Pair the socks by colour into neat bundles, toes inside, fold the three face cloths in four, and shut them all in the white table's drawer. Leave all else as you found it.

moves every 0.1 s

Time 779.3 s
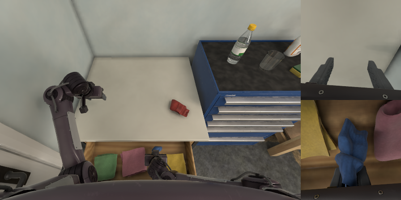C555 R508713305500587550400500500017e580621252 L433648357500593537400500499066e447622261 E500554

R499506495499500500500
R499509493498500500500
R499508493497500501500
R499507491495500501500
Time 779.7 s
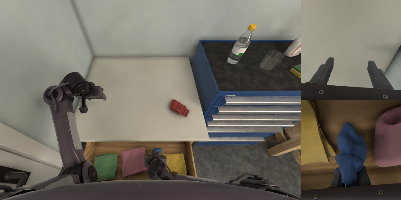C555 R507716303500588547400500500017e579622251 L433648357500593537400500499066e447622261 E500554

R499508489493500500500
R498507489492501500500
R498506490491501500500
R499506489491500500500
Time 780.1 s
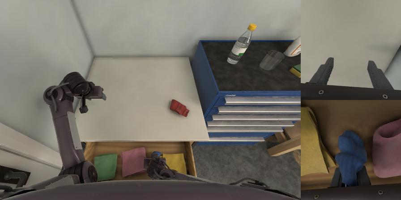C555 R506720298500593536400500501017e578623248 L433648357500593537400500499066e447622261 E500554

R500506491491500500500
R500505492491500500500
R499504493491500501500
R499504492491500501500
